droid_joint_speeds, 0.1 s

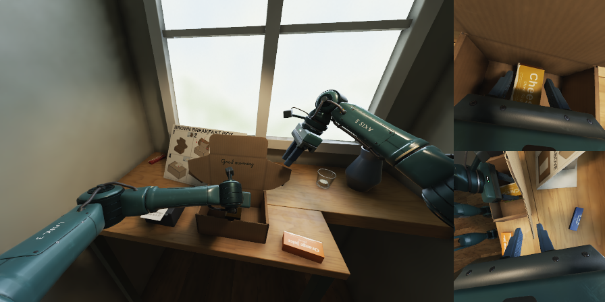R joints 90 22 -66 55 -84 96 -54, 599 -114 1162, 0 40 -92, 100 0 0, 30. L joints 70 25 -85 101 -147 81 79, 551 58 984, 64 0 -77, 1 -100 0, 65. Torso joints 473. Base. Camera 119 16 1430, 87 15 -46, 17 -99 0

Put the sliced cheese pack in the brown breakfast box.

[0.00, 0.00, 0.00, 0.01, 0.00, 0.00, 0.00, 0.73, 0.00, 0.00, 0.00, 0.01, 0.00, 0.01, 0.01, 0.35, 0.000, 0.000, 0.000, 0.00]
